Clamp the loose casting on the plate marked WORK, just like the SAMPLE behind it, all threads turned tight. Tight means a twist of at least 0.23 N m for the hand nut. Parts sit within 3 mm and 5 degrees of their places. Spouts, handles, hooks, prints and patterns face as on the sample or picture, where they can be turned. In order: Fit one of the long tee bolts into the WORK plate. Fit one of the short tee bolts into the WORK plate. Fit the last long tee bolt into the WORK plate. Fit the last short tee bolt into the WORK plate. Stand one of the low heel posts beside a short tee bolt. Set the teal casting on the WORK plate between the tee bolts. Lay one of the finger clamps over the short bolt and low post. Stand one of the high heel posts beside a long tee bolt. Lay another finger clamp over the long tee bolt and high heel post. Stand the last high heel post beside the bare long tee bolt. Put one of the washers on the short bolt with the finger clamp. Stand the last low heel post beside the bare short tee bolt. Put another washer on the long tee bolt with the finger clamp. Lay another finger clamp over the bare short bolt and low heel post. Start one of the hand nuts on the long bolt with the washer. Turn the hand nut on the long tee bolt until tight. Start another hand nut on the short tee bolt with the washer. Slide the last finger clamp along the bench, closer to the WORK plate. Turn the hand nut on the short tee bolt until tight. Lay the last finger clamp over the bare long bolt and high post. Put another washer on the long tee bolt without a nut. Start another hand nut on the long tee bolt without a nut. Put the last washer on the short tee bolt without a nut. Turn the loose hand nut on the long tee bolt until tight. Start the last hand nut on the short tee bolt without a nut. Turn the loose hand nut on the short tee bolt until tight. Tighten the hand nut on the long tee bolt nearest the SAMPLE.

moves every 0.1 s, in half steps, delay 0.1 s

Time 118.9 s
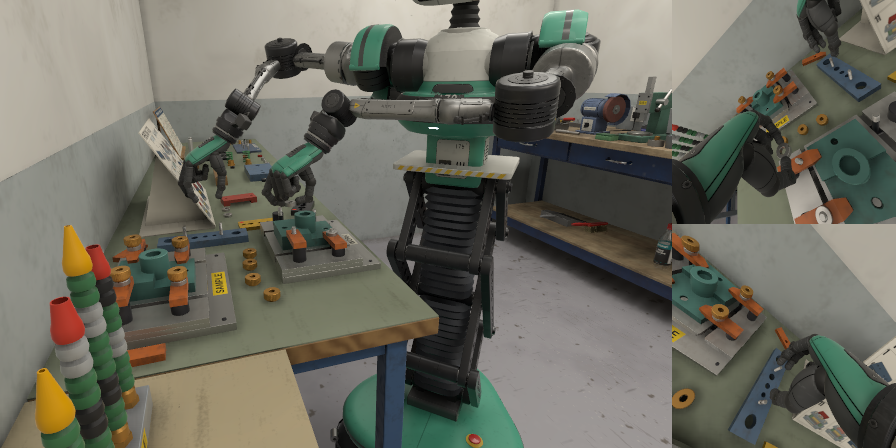C520 R427561485501600500407501463038t515520624i524573626m506574626r490540566l478539559e465483573 L479560457500600501595500532010t517471606i518436608m506455562r490457556l478458551e580509426

hold
hold
hold
hold
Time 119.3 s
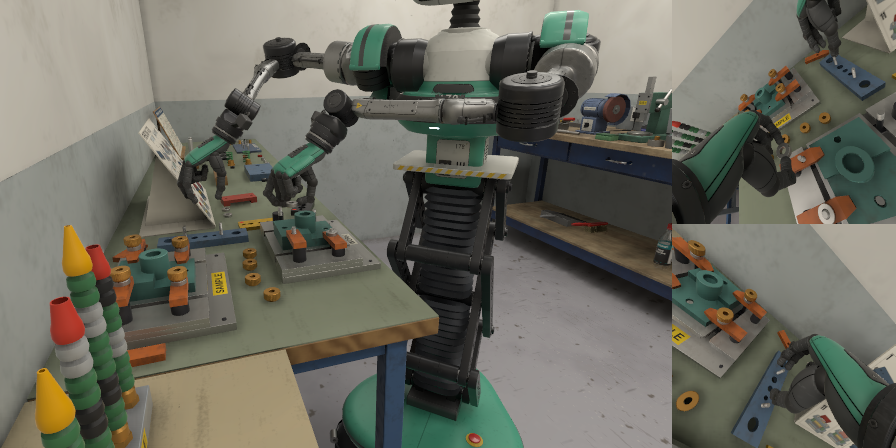C520 R428560485500600500407501462038t515520624i524573626m506574626r490540566l478539559e465483573 L480560456500600501595500532010t517471606i518436608m506455562r490457556l478458551e580509426

L501512502
L503526501
L504530500
L504528502499500498500
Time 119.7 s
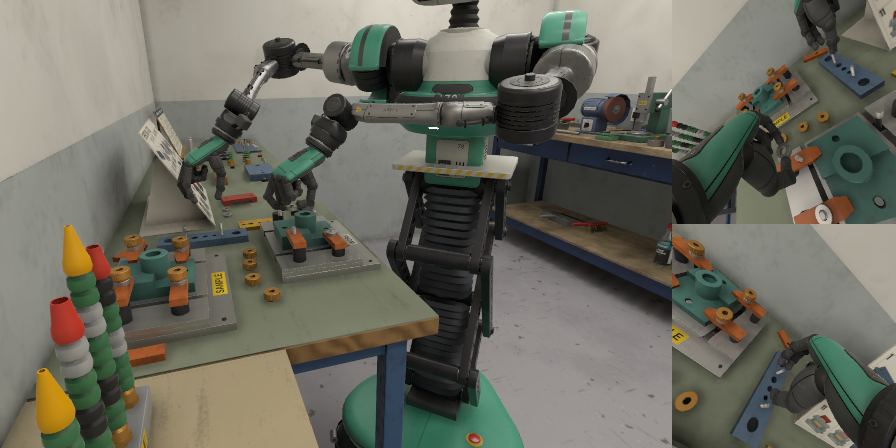C520 R427561485501600500407501462038t515520624i524573626m506574626r490540566l478539559e465483574 L480564457500600501595500532010t517471606i518436608m506455562r490457556l478458551e580511427

L502528503
L501526502e503522508
L500520500e505526508
L502514499e504524507
